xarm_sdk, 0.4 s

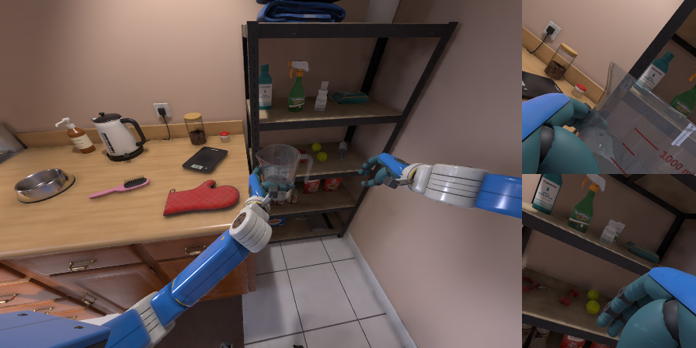R 568 -306 204, 40 25 -88, 91 -19 36, 25, tips 15 27 124, 21 67 125, 4 67 125. L 569 -33 201, 69 -70 -18, -71 -70 0, 96, tips 13 14 121, 20 -105 123, 3 -101 126. Base. Camera 142 0 556, 77 3 -63, 4 -100 0
right.set_servo_cartesian([568.4, -306.1, 204.1, 157.8, -17.7, 85.6])
right.set_gripper_position(223)
right.move_thumb(15.1, 26.7, 124.1)
right.move_index(21.2, 66.9, 125.5)
right.move_middle(4.2, 66.8, 125.4)
left.set_servo_cartesian([569.4, -32.7, 201.2, -178.9, -79.8, -46.3])
left.set_gripper_position(850)
left.move_thumb(12.6, 14.4, 120.8)
left.move_index(19.9, -105.1, 122.6)
left.move_middle(2.6, -101.3, 125.9)
base.move(0.0, 0.0, 0.0)

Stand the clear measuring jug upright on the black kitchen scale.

right.set_servo_cartesian([566.5, -305.8, 205.4, 157.7, -17.7, 85.6])
right.move_thumb(15.3, 26.7, 124.3)
right.move_index(21.1, 67.4, 125.8)
right.move_middle(4.2, 66.3, 124.8)
left.set_servo_cartesian([567.3, -32.3, 203.4, -178.8, -80.0, -46.5])
left.set_gripper_position(775)
left.move_thumb(15.6, 4.4, 122.8)
left.move_index(18.9, -100.1, 123.6)
left.move_middle(4.4, -85.4, 126.0)
base.move(80.9, 22.7, 1.4)
